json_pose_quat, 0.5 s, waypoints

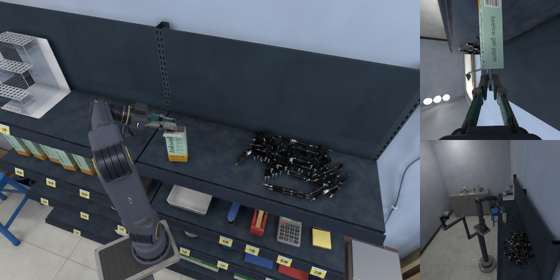R 300 241 192, 88 -27 -39, 29 96 0, 10. Camera 129 -401 807, 31 61 -73, 90 -44 1
{"arm": {"position": [0.300, 0.241, 0.192], "rotation": [0.545, 0.125, 0.825, -0.080], "gripper": 0.010}}

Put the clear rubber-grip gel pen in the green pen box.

{"arm": {"position": [0.300, 0.242, 0.192], "gripper": 0.028}}
